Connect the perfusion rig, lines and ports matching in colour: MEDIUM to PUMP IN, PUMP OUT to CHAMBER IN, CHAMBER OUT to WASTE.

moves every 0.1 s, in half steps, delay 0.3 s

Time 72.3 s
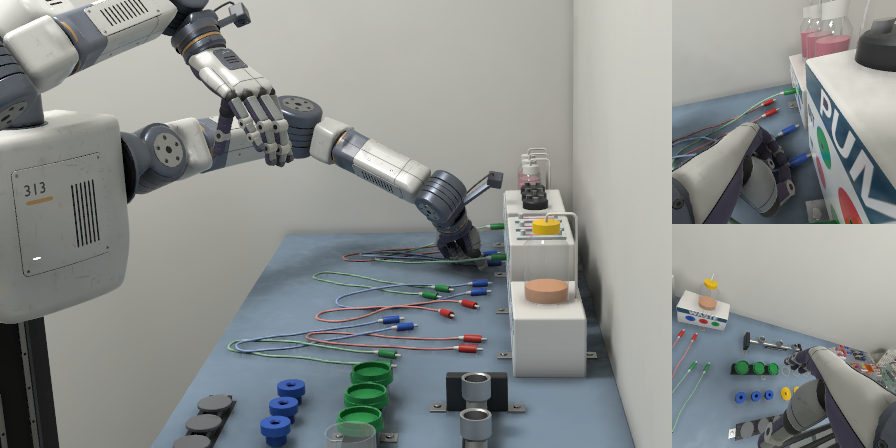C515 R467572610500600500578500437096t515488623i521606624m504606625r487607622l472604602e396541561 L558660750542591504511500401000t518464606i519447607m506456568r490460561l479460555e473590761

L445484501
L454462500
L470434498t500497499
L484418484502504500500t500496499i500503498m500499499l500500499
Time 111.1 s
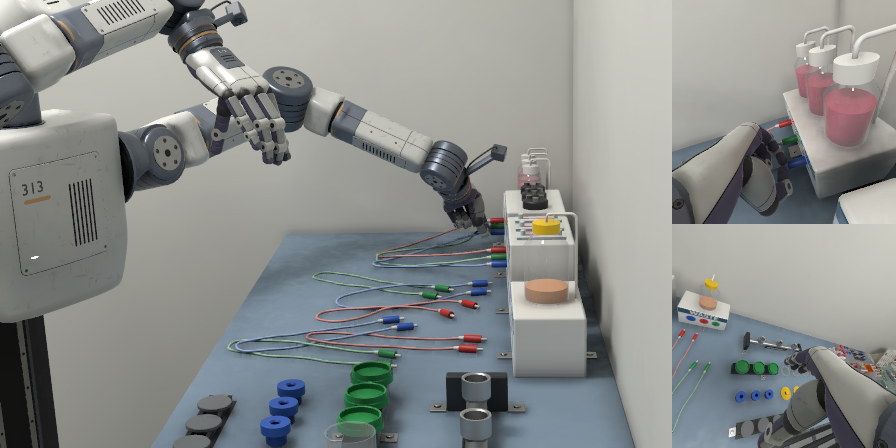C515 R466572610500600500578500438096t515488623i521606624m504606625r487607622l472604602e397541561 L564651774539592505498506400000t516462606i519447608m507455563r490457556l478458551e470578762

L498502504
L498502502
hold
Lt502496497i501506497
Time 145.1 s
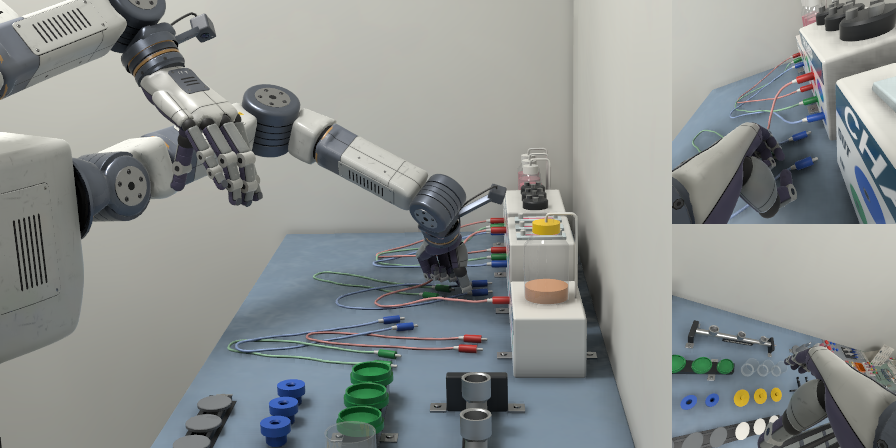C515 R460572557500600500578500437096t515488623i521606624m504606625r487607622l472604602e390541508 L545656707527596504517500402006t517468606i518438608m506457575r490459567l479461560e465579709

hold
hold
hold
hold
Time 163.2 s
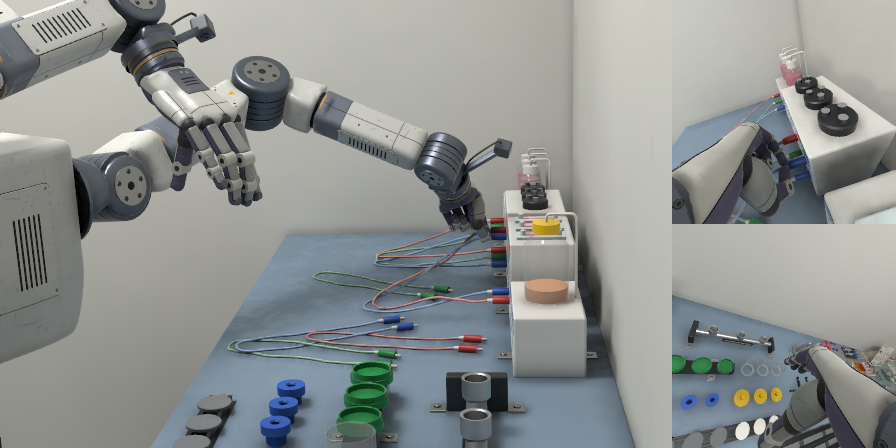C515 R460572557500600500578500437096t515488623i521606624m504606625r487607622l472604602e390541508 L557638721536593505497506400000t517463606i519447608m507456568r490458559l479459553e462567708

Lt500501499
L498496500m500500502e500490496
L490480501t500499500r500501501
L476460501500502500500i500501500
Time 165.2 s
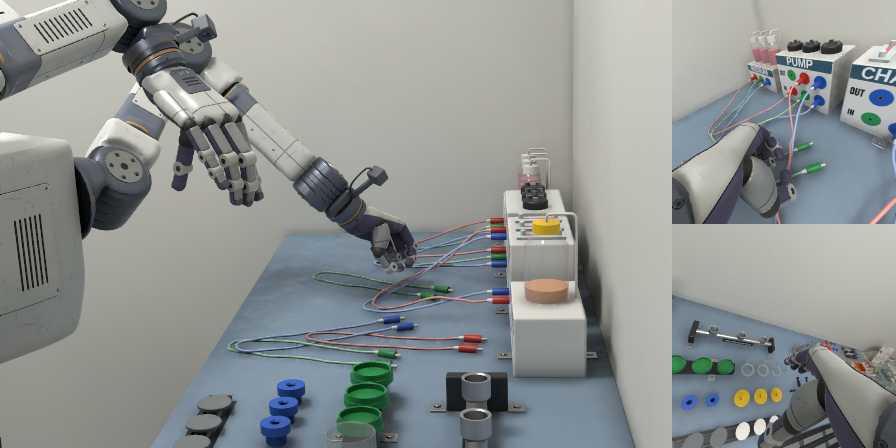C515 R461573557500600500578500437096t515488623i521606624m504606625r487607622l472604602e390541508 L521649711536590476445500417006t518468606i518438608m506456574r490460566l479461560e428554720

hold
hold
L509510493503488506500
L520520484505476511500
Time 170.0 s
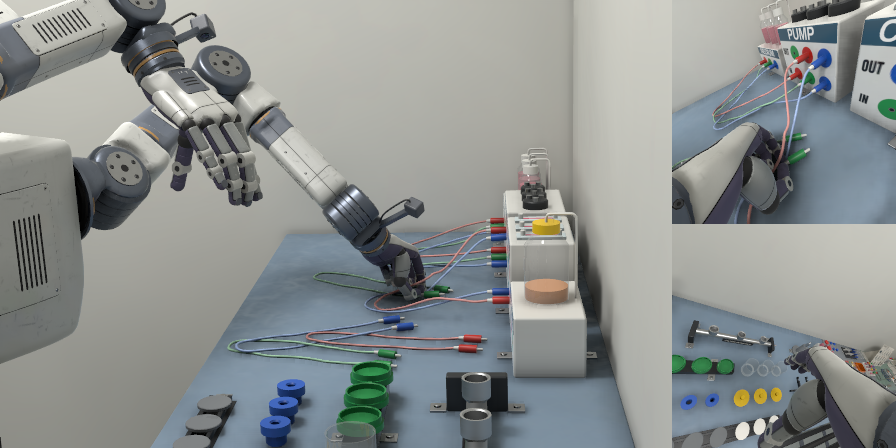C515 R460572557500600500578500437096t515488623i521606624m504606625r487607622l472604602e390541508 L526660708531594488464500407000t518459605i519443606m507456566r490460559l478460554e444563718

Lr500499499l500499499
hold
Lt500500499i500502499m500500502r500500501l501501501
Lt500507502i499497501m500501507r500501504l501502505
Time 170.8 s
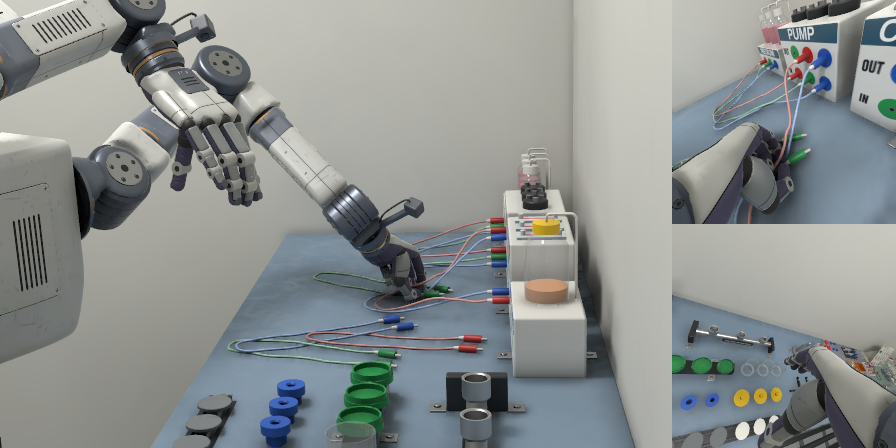C515 R460572557500600500578500437096t515488623i521606624m504606625r487607622l472604602e390541508 L526660708531594488464500407000t518461606i519442606m507456567r490459559l479460554e444563718

Lt500503499i499495502r500500502
L502504502i499495502
L502494502t500499500i499495503l500500501
L500488502t499506500i498487502l500500501
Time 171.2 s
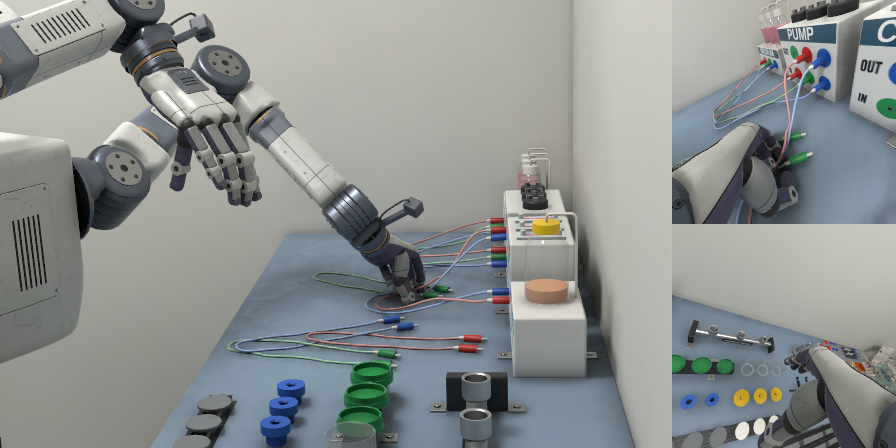C515 R460572557500600500578500437096t515488623i521606624m504606625r487607622l472604602e390541508 L525660707531594488464500407010t518471607i518437606m507456573r490460565l479460557e444563718

L500488502t497512501i497480500
Lt498512501i498488499l500501501
Li500497499
hold
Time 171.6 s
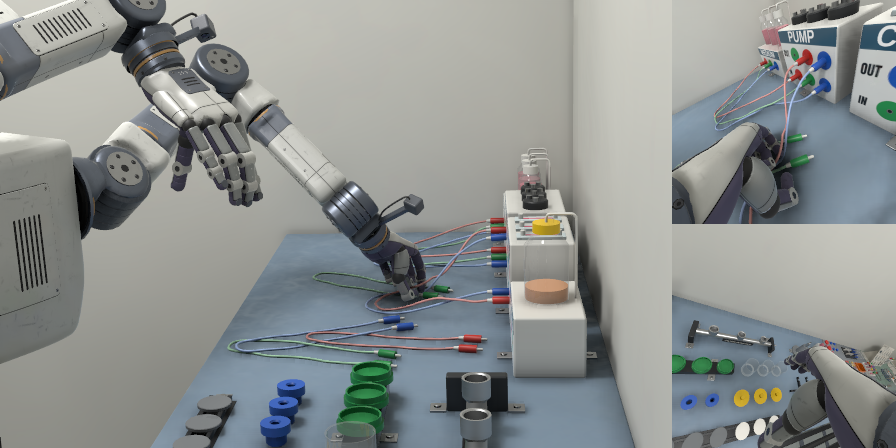C515 R460573557500600500578500437096t515488623i521606624m504606625r487607622l472604602e390541508 L525658708531594488464500407017t517474606i517428609m507456574r490460566l478460558e443562718

hold
L500498500l501500500
L500482500
L500464498e488478497
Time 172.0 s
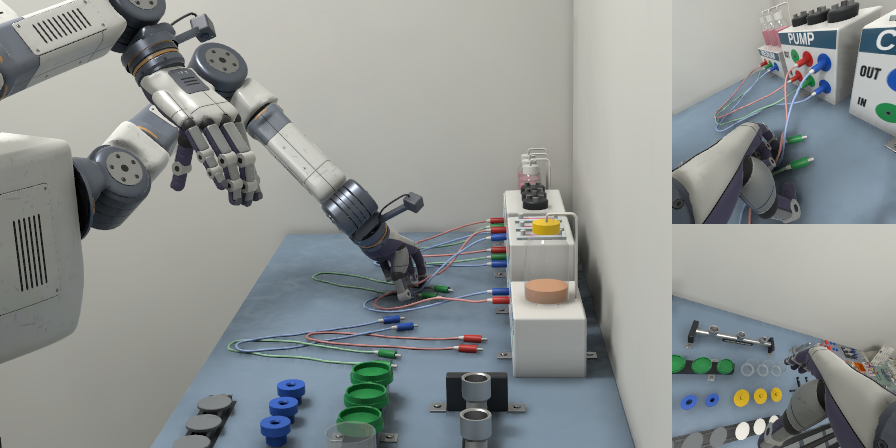C515 R460572557500600500578500437096t515488623i521606624m504606625r487607622l472604602e390541508 L525658708531594488464500407031t516484607i516421608m507456574r490460566l478461559e443562718

L499448492
L498444486
L499462490
hold
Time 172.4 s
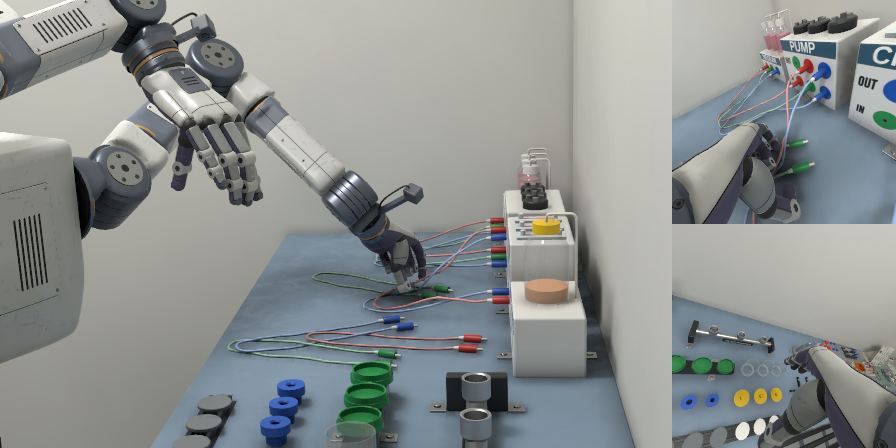C515 R460572557500600500578500437096t515488623i521606624m504606625r487607622l472604602e390541508 L526653707531594488464500407030t516484607i516421608m507456574r490460566l479461559e441560718

hold
hold
L500500500
hold
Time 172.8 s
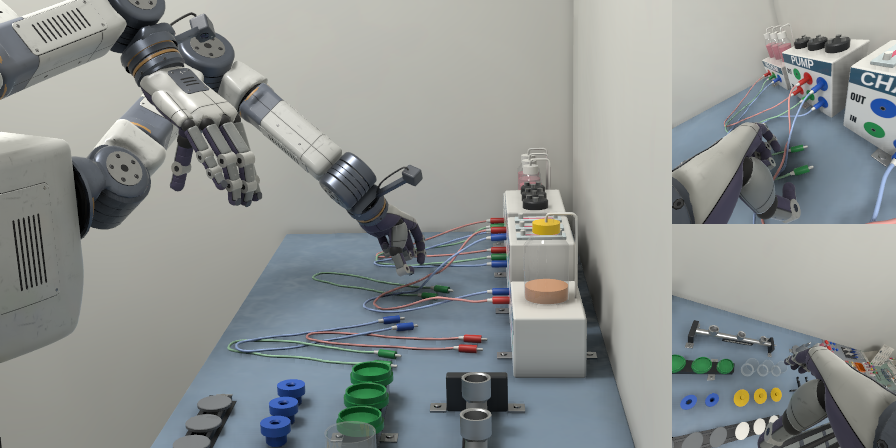C515 R460572557500600500578500437096t515488623i521606624m504606625r487607622l472604602e390541508 L525646706531594488464500407030t516484607i516421608m507456574r490460566l479461559e438556718

Lt501489499i501512500
hold
Li501512500
Lt500501499i500500499
Lt500500499i500501499m500500499r500500498l500500499
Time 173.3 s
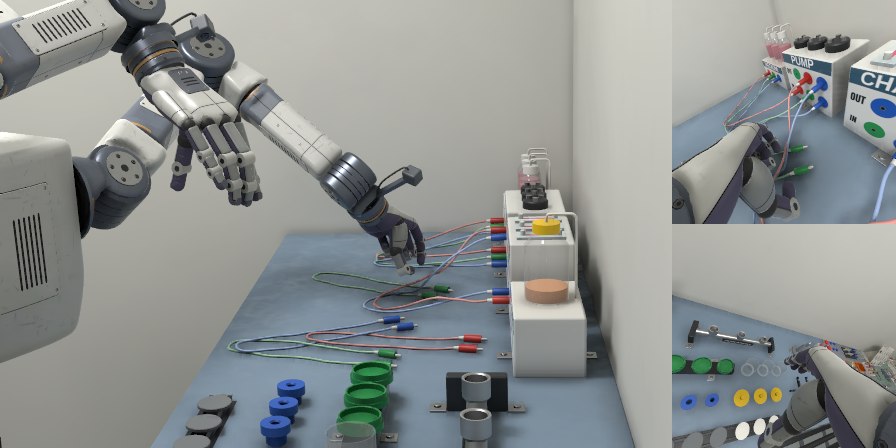C515 R460572557500600500578500437096t515488623i521606624m504606625r487607622l472604602e390541508 L525646706531594488464500407023t516479607i516427608m507456574r490460566l479461559e438556718

Lt501497500i500502500m500500501r499500500l500500501
Lt500502500i500504500m499500500l500500501
Lt500498499i501508498m500500498r500499498l500500498
Lt500499500i500501500m500500501r501500500l501500500
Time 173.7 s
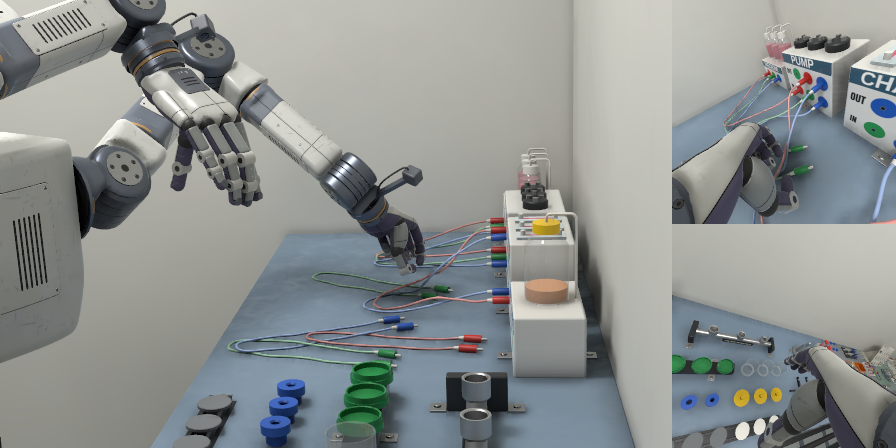C515 R460572557500600500578500437096t515488623i521606624m504606625r487607622l472604602e390541508 L525646706531594488464500407016t516475606i517432607m507456573r490460565l479461559e438556718

Lt501495499i501502499m500500499r500500499l500500499
Lt501497501i500497502m500500502r500500502l500500501
Lt500498500i500502500m499500500r500500501
L504510500498502498500t500500501i499498501m500500501
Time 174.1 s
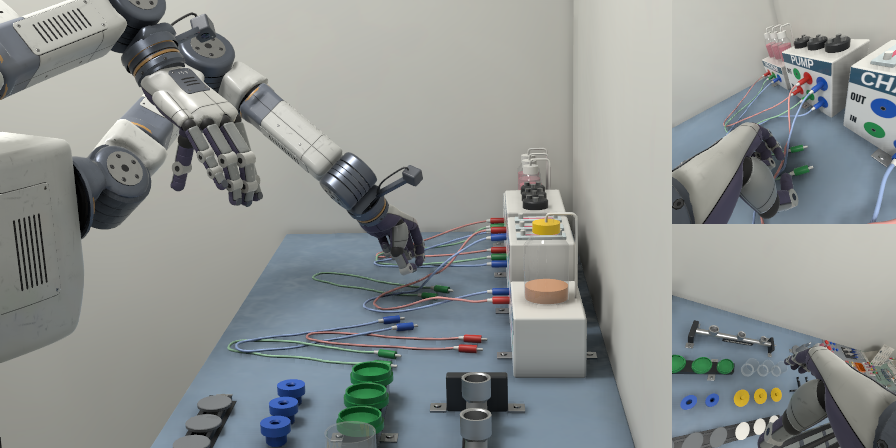C515 R460572557500600500578500437096t515488623i521606624m504606625r487607622l472604602e390541508 L525646706531594488464500407011t517473606i518438607m506456573r490460565l479461559e438556718

L512530499497506492500
L516546500496506487500
L514550498494506487500
L510542497495504491500
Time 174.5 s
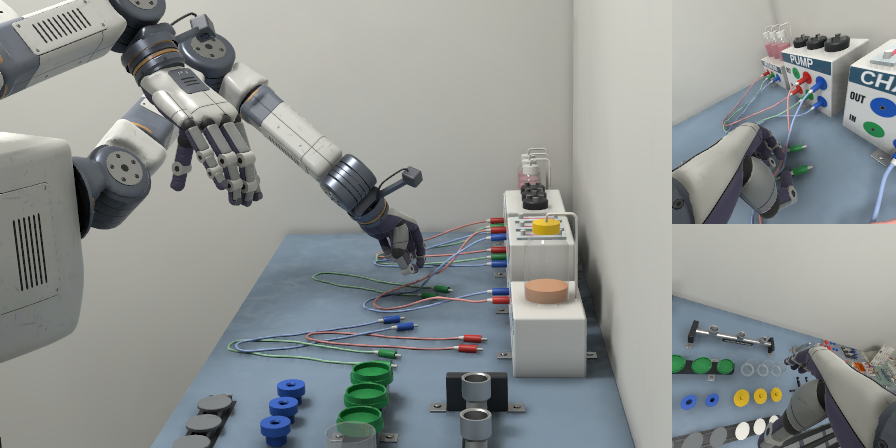C515 R460572557500600500578500437096t515488623i521606624m504606625r487607622l472604602e390541508 L526648706532594487463500407009t517470606i518437607m506456574r490460566l478461559e439556718

L508532499499502496500
L504522499
Li500501500
L500506500500500500500
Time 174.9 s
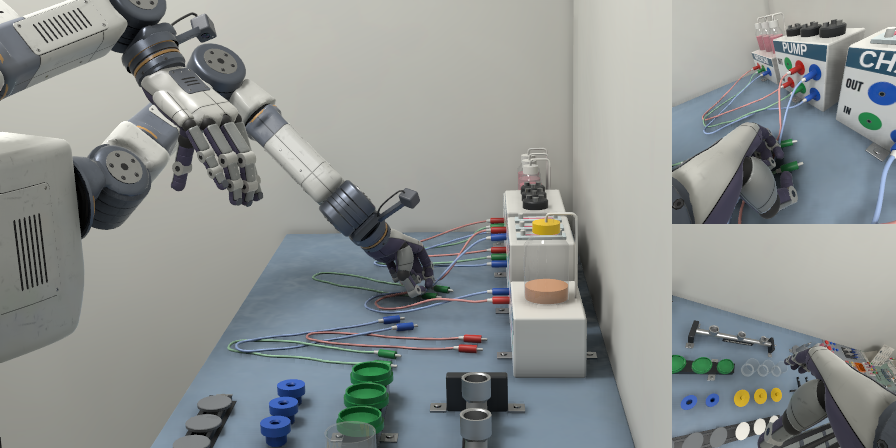C515 R460572557500600500578500437096t515488623i521606624m504606625r487607622l472604602e390541508 L529657705538591482459499409010t517471607i517435608m506456574r490460566l479461559e442562719

hold
Lt500495500i500505500
hold
Li501505500
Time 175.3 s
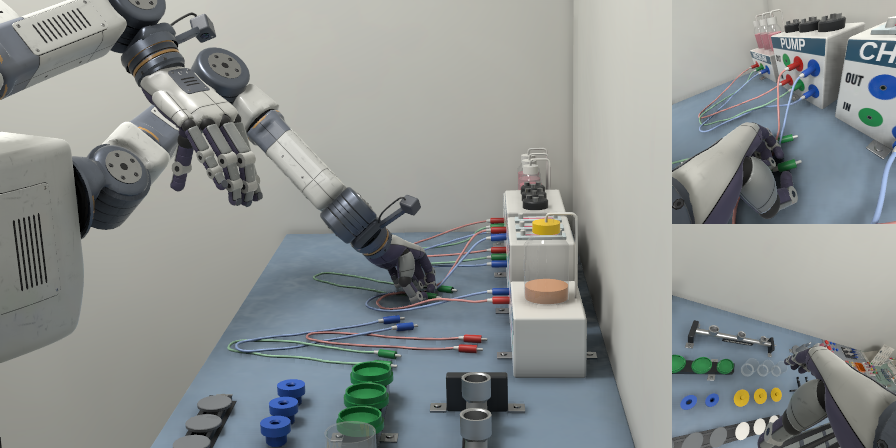C515 R460572557500600500578500437096t515488623i521606624m504606625r487607622l472604602e390541508 L530659705539591483459500409010t517471607i518435608m506456574r490460566l479461559e443564719

Li501506500
hold
Lt500503500i500506500
Lt500504500i500506499
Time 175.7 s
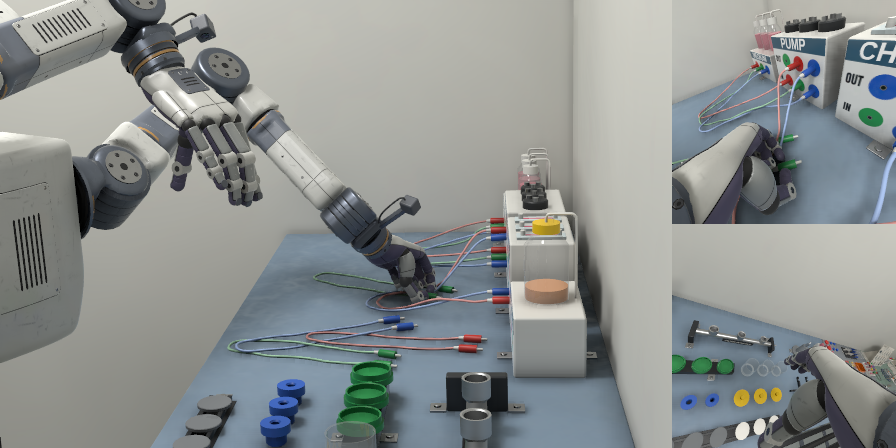C515 R460572557500600500578500437096t515488623i521606624m504606625r487607622l472604602e390541508 L530659705539591483459500409004t517466607i518438608m506456574r490460566l479461559e443564719

Li500506499
Li501506499
Li501506499
Li500503499
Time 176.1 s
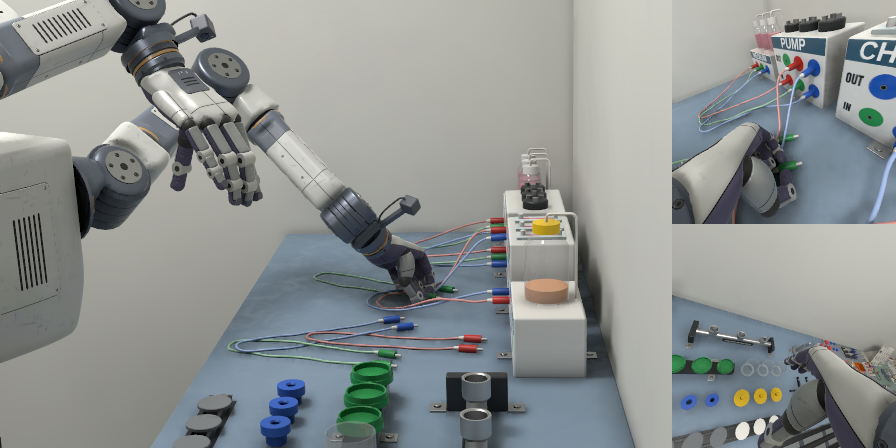C515 R460572557500600500578500437096t515488623i521606624m504606625r487607622l472604602e390541508 L530659705539591483459500409003t517469607i518444609m506456574r490460566l479461559e443564719

Lt501495498i501504497m500500499r500500499
Lt501491496i501507495m500500497r500500497l500500498
Lt501489495i502509494l501500497
Lt500490495i502511494m500500497r500500497
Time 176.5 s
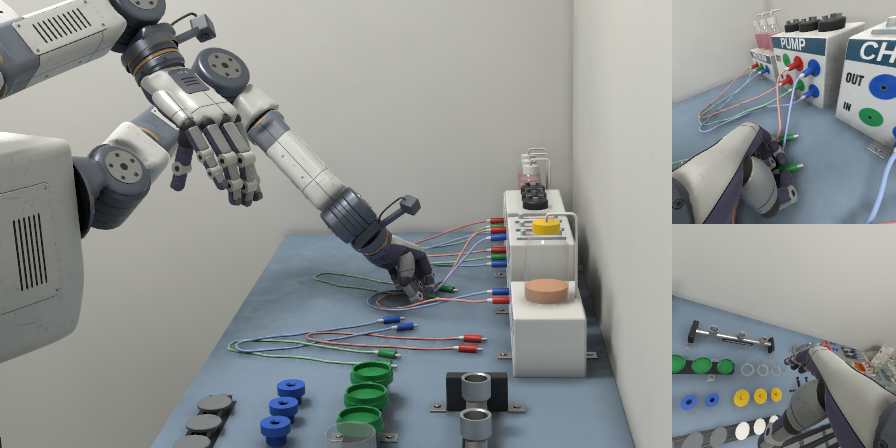C515 R460572557500600500578500437096t515488623i521606624m504606625r487607622l472604602e390541508 L530659705539591483459500409003t517470607i519447609m506456574r490460566l479461559e443564719

Lm500500497r500500497l501499497
Lt500490495m500500497r500500497
Li501512493m500500497r500500497l500500498
Lm500500497r500500497l500500498
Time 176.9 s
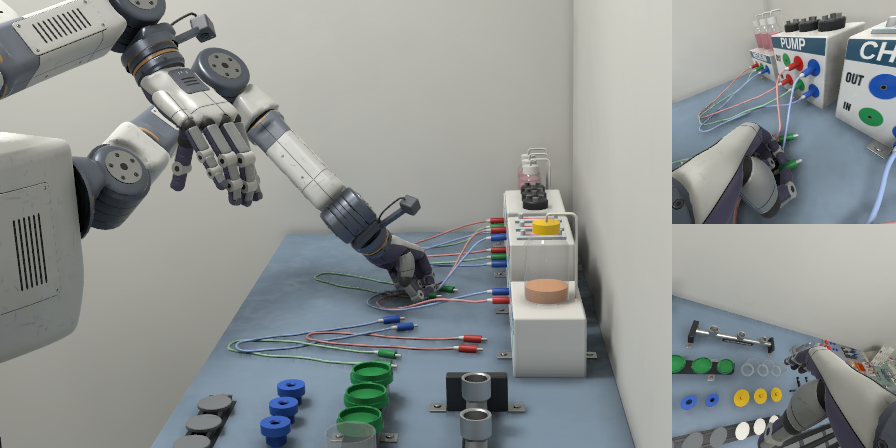C515 R460572557500600500578500437096t515488623i521606624m504606625r487607622l472604602e390541508 L529659705539591483459500409000t518467607i520446609m506456571r490460563l479461556e443564719

L504492497
L509476489m500500497r500499498l500499498
L525472479500502500500t500491495i501511493m500500497l500499498
L544482471500504500500t500494497i501508495r499499498
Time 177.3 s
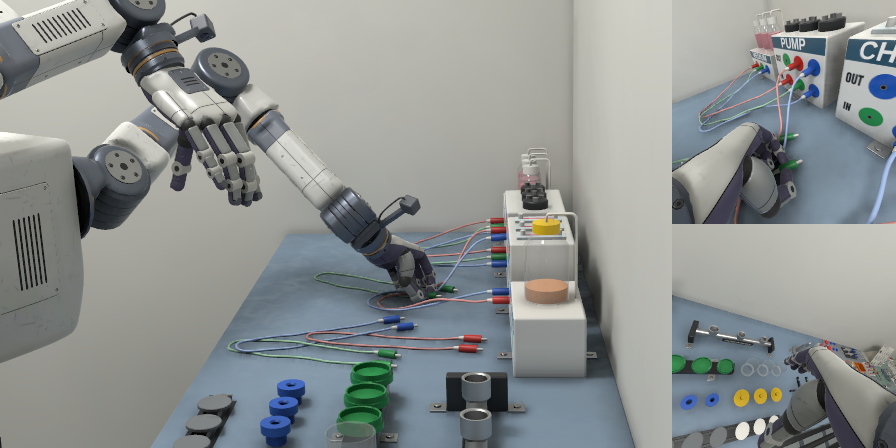C515 R460572557500600500578500437096t515488623i521606624m504606625r487607622l472604602e390541508 L529659705539591483459500409000t518467607i520446609m506456567r491460559l479460554e443564719

L556500471500506500500t500495497m500499498r499499499l500499499
L558512473i500507495r499499499
L545518479500504498500m500499500r500498500
L528522487
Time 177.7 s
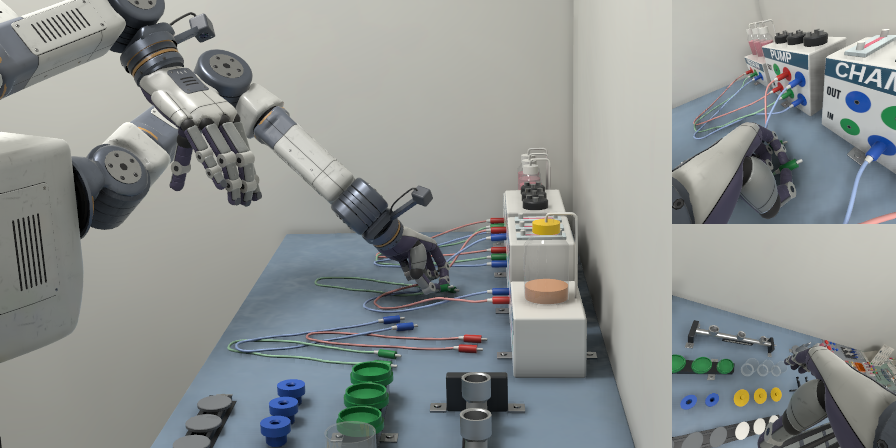C515 R460572557500600500578500437096t515488623i521606624m504606625r487607622l472604602e390541508 L536654700538591482458500409000t518467607i521447609m507456564r490459557l478459551e445565718

L513520494t500497499i500504498r500499500
Lt500500501i500501500r500501500
Lt500502500i500498500
Lt500505501i500496500
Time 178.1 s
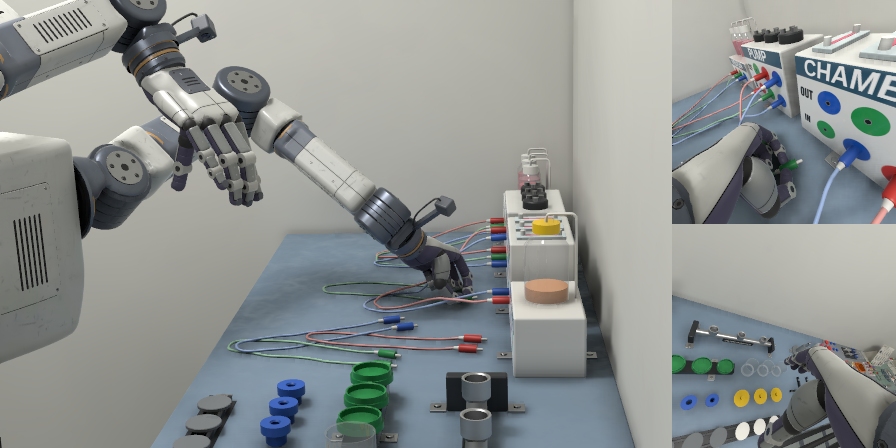C515 R460572557500600500578500437096t515488623i521606624m504606625r487607622l472604602e390541508 L544658697538591481455500411001t518467607i520446609m506455563r490457557l478458551e452572717

Lt499509499i499487499m500501502r500501502l500501501
Lt499508500i499487499m500501505l500501503
Li498493499m500500506r500501506l500501503
Lt499502499i498500499m500500506r500501504l501502506
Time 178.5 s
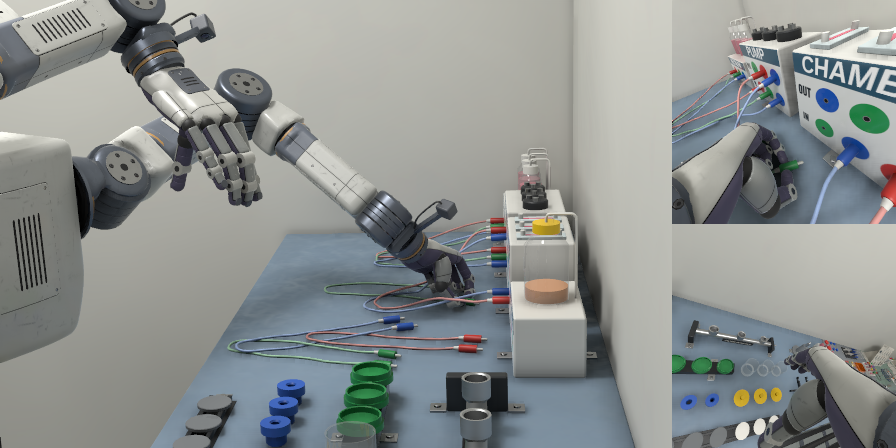C515 R460573557500600500578500437096t515488623i521606624m504606625r487607622l472604602e390541508 L545659697538590481455500411006t518470608i520443609m506455563r490458557l478458551e453573717

L500496500m500500506l500500503
L498490502t500498499r500500502l500500503
L487482506t500495500i500503500m500500503r500500504l500500503
L472476513l501501503
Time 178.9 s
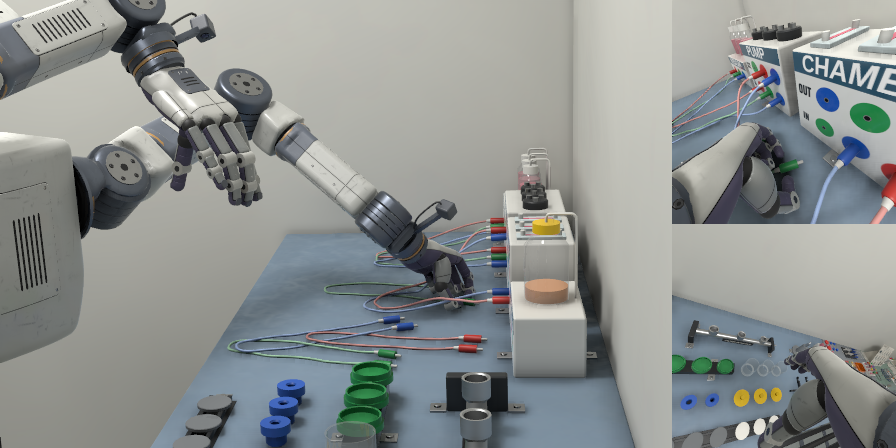C515 R460572557500600500578500437096t515488623i521606624m504606625r487607622l472604602e390541508 L544659697538590481455500411016t517476607i518434608m506456570r490460562l478461556e453573717

L472478513t500495500
L485488508t500496500
hold
Lt500501499i500502499
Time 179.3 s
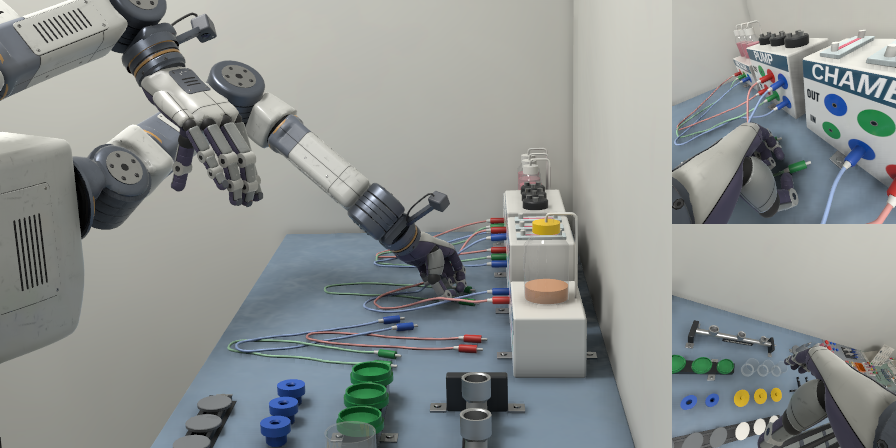C515 R460572557500600500578500437096t515488623i521606624m504606625r487607622l472604602e390541508 L541655698538590481455500410011t517472607i518437608m507456574r490460566l479461560e450569717

Lt501498498i501505498m500500498r500499498l500500498
L502506498t500500499i500502499m500501500r500499500l500500499
L503518494500498502500t501496499i501503499m500500499r500500498l500500498
L505526493t500500501i500497501m500500501r500500501l500500501
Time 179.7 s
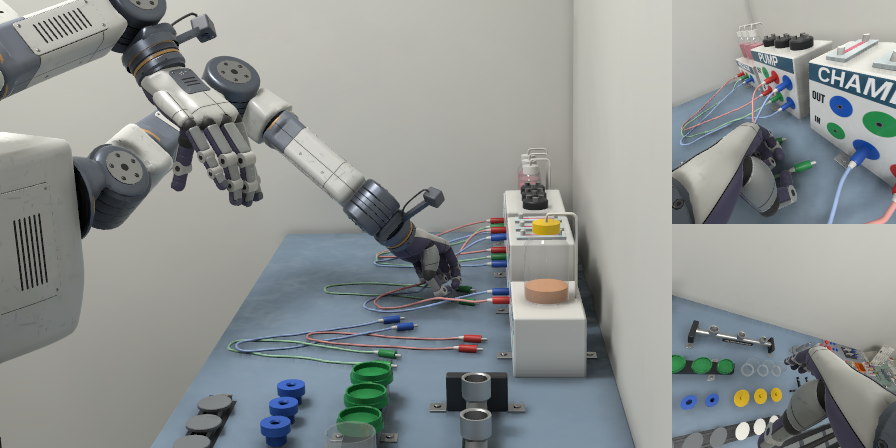C515 R460573557500600500578500437096t515488623i521606624m504606625r487607622l472604602e390541508 L540655699538590481455500410008t517470606i518438608m507456574r490460566l479461560e448567718

L507526495t500500501
L504518499i499497501
L500510498
hold
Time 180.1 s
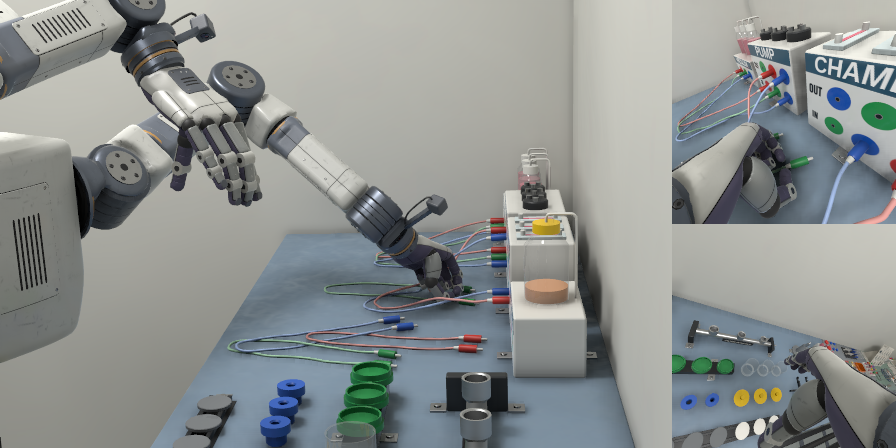C515 R460572557500600500578500437096t515488623i521606624m504606625r487607622l472604602e390541508 L541658698538591481456500410004t518467606i519440607m507456573r490460565l479461559e450570717

hold
Lt500496501i501504501
hold
Li501505500
L500504500t499498500i500505500
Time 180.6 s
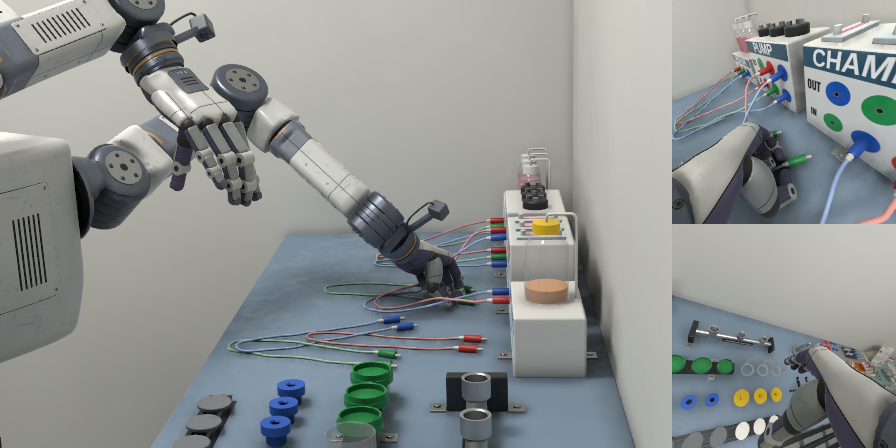C515 R460572557500600500578500437096t515488623i521606624m504606625r487607622l472604602e390541508 L541660698538591481456500410006t518468606i518438607m507456574r490459566l479461560e451571717

Li500505500
Lt499503500i500505500
Lt500502500i500501500
Lt500498499i500503499r500500499l500500499
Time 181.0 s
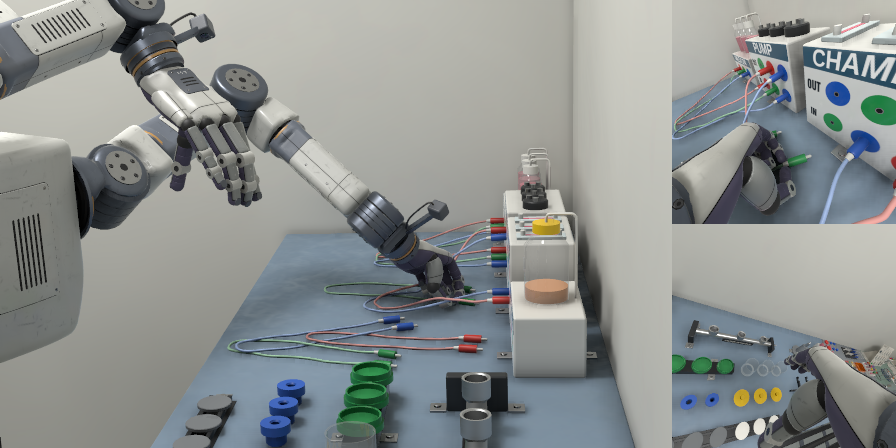C515 R460572557500600500578500437096t515488623i521606624m504606625r487607622l472604602e390541508 L541660698538591481456500410000t518464606i519443608m507456574r490459566l479461560e451571717

Lt500495498i501504497m500500497r500500497l501500497
Lt500494497i501505497
Lt500494497i501505497m500500497r500500497
Lm500500497r500500497l501499497
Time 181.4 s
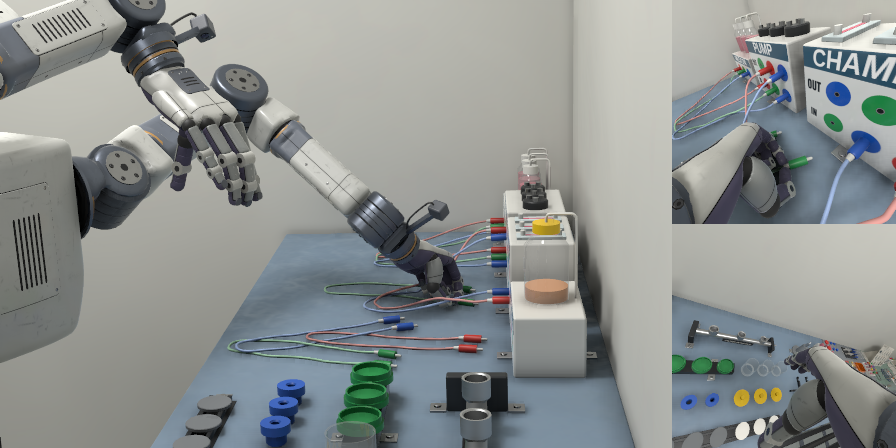C515 R460572557500600500578500437096t515488623i521606624m504606625r487607622l472604602e390541508 L541660698538591481456500410000t518465606i519447608m507456574r490459566l478461559e451571717

Lt500495498m500500497
Lm500500497r500500497
Lm500500497r500500497l500500498
L500488500
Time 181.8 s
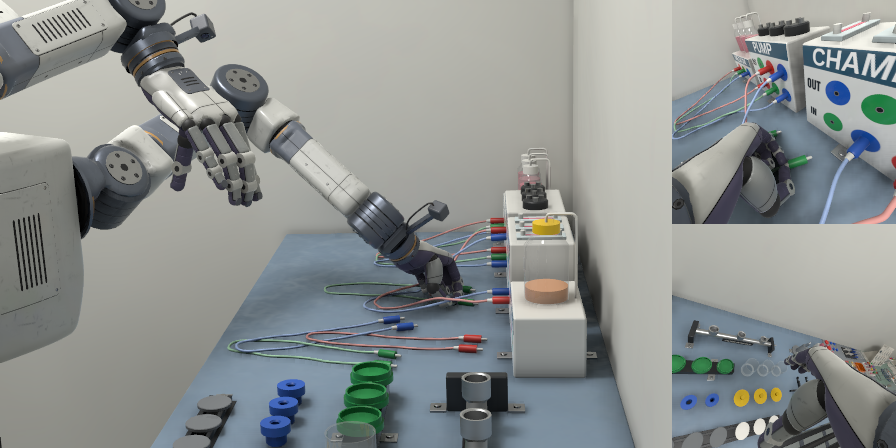C515 R460572557500600500578500437096t515488623i521606624m504606625r487607622l472604602e390541508 L541660698538591481456500410000t518463605i519448607m507456570r490459562l479461556e451571717

L500464500m500500497r500499497l500500498
L502442500498498500500i501504498m500500497l500499498
L500432500496496500500t500497499i500503499l500499499
L500444498494488501500t500498500i500502500m500499500r499499500
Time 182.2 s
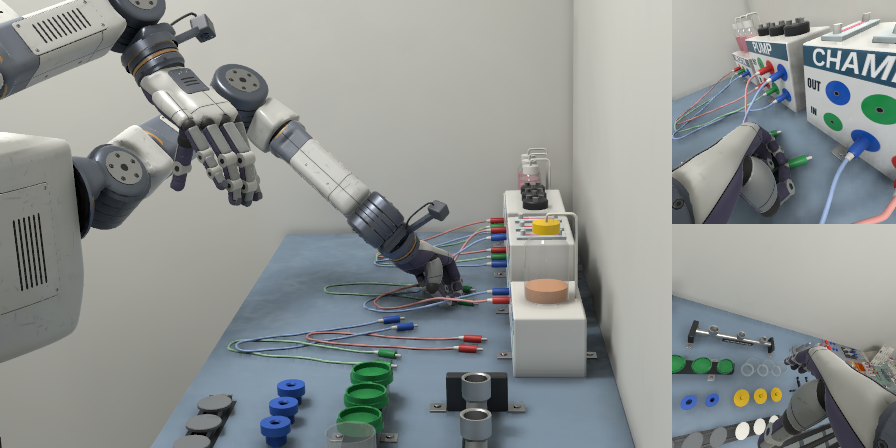C515 R460572557500600500578500437096t515488623i521606624m504606625r487607622l472604602e390541508 L541659698537591481456500410000t518463605i519448607m507456566r491460559l479460553e451571717

L502468496487478504500m500500502r499499501l500500501
L507492491481470508500r499500502l500500502
L510510487479468507500t500497499i500503499
L512518485481468508500m500500501r500500501
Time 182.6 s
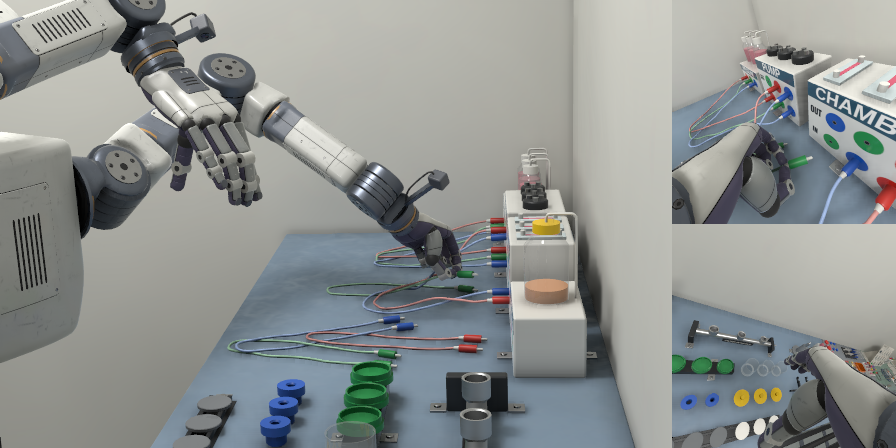C515 R460572557500600500578500437096t515488623i521606624m504606625r487607622l472604602e390541508 L541647698538590481460497408000t518463606i519447608m507456564r490459557l479459552e447566718

L516520488481468508500
L523520491483474506500i501503498
L529520493489482505500
L525514495494490503500
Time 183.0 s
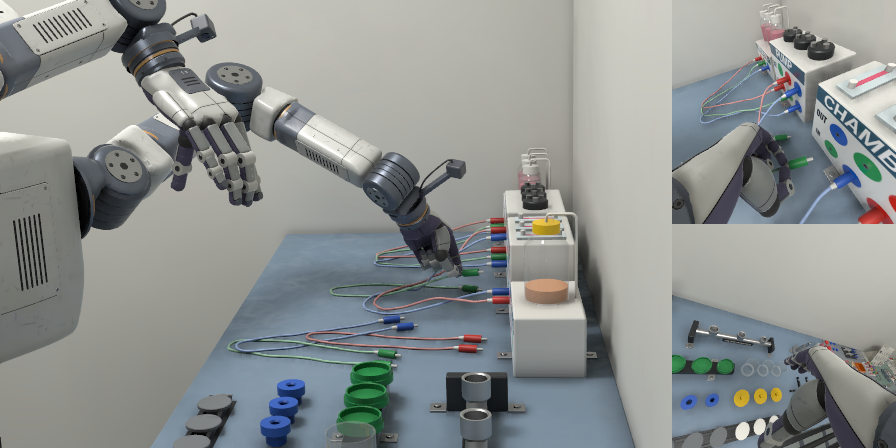C515 R460572557500600500578500437096t515488623i521606624m504606625r487607622l472604602e390541508 L543647695538589477482483403000t517463606i519447608m507456566r490458559l478459553e451571717

L512506497
hold
L500500500
hold
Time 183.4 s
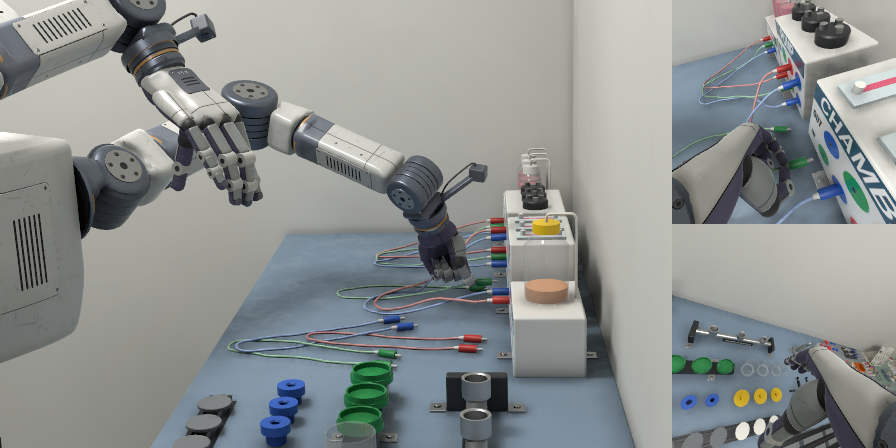C515 R460572557500600500578500437096t515488623i521606624m504606625r487607622l472604602e390541508 L548651693539589474497473404000t517463606i519448608m507456566r490458559l478459554e457577715

hold
hold
hold
hold
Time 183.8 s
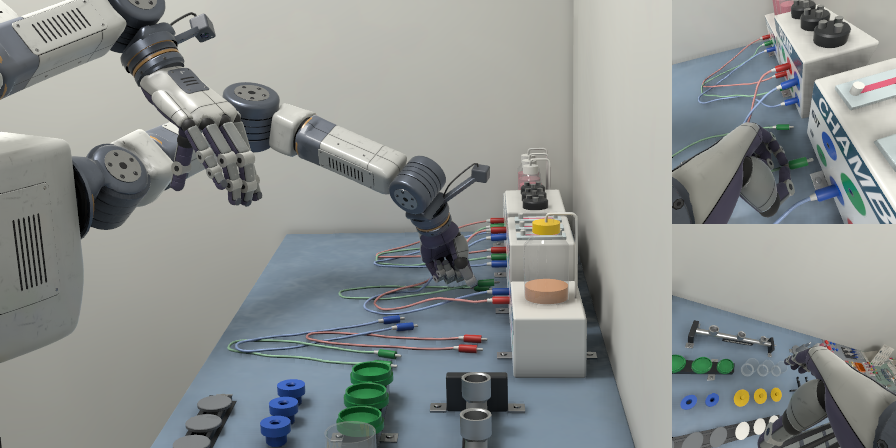C515 R460572557500600500578500437096t515488623i521606624m504606625r487607622l472604602e390541508 L548651693539588474497473404000t517463606i519448608m507456566r490458559l478459554e457578715

L506500501
L514502504
L514504502
L512502499
